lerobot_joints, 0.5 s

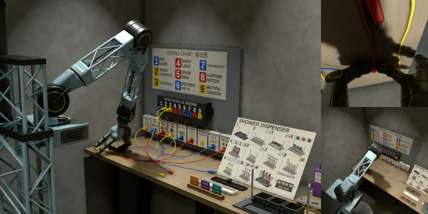R joints 20 53 34 125 -28 3 -128, 578 201 12, 7 42 -90, -92 38 11, 10, tips 0 -19 157, 30 112 167, 0 14 160, -30 114 166. Torso joints 511. Base. Camera -884 -1632 700, 69 70 -18, 71 -70 0
{"j1.pos": 20.1, "j2.pos": 52.6, "j3.pos": 34.0, "j4.pos": 125.0, "j5.pos": -27.6, "j6.pos": 3.0, "j7.pos": -127.5, "grip.pos": 6, "thumb_x.pos": 0.0, "thumb_y.pos": -18.8, "thumb_z.pos": 157.1, "index_x.pos": 30.3, "index_y.pos": 111.9, "index_z.pos": 167.2, "middle_x.pos": 0.0, "middle_y.pos": 14.1, "middle_z.pos": 159.9, "ring_x.pos": -30.3, "ring_y.pos": 113.8, "ring_z.pos": 166.2, "t1.pos": 510.7, "forward.pos": 0.0, "left.pos": 0.0, "turn_left.pos": 0.0}

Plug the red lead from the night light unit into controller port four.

{"j1.pos": 24.4, "j2.pos": 42.8, "j3.pos": 35.0, "j4.pos": 133.4, "j5.pos": -22.2, "j6.pos": -0.9, "j7.pos": -120.4, "grip.pos": 0, "thumb_x.pos": 0.0, "thumb_y.pos": -7.7, "thumb_z.pos": 152.0, "index_x.pos": 30.3, "index_y.pos": 99.0, "index_z.pos": 174.9, "middle_x.pos": 0.0, "middle_y.pos": -3.4, "middle_z.pos": 150.0, "ring_x.pos": -30.3, "ring_y.pos": 102.7, "ring_z.pos": 172.9, "t1.pos": 510.7, "forward.pos": 0.0, "left.pos": 0.0, "turn_left.pos": 0.0}
